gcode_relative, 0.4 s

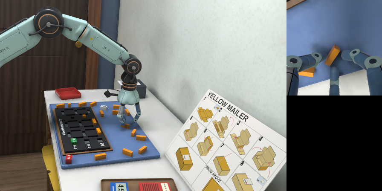R 581 58 892, 0 0 -100, 65 76 0, 30, tips 0 -23 147, 20 12 147, -20 12 147. Base. Camera 417 -1121 1463, 18 92 -35, 98 -15 10

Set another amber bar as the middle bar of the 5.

G91 G1 X0.2 Y0.1 Z-6.8 A0.0 B0.0 C0.0 S16.5
M100 (thumb) 0.0 7.4 0.0
M100 (index) -7.6 -4.5 0.0
M100 (middle) 5.2 -3.8 0.8
